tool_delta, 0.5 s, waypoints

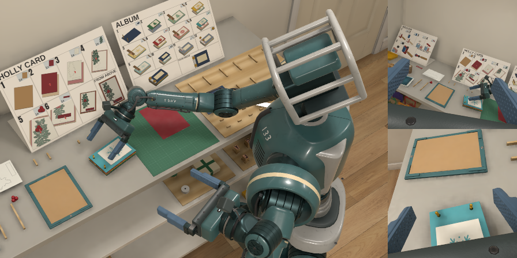R -297 1381 1128, -58 60 -56, -70 0 72, 104. L -22 960 657, -81 7 58, 58 -1 82, 110. Base. Camera 2287, 1 75 66, 100 -1 0

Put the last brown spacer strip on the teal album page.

R500500501500500500500 L499498501500500500500 B529555421
